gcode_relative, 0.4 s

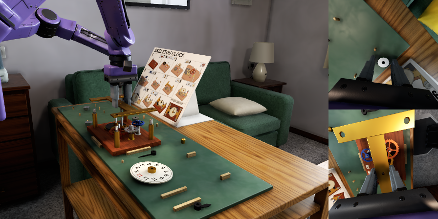R 461 -17 928, 0 0 -100, -100 0 0, 32. L 634 362 828, 0 0 -100, 87 50 0, 40. Base. Camera 109 -820 1179, 52 80 -30, 84 -54 3

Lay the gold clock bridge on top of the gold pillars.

T1 G91 G1 X0.6 Y0.0 Z-7.1 A0.0 B0.0 C0.0 S0.1
T2 G91 G1 X-0.1 Y-0.3 Z-5.1
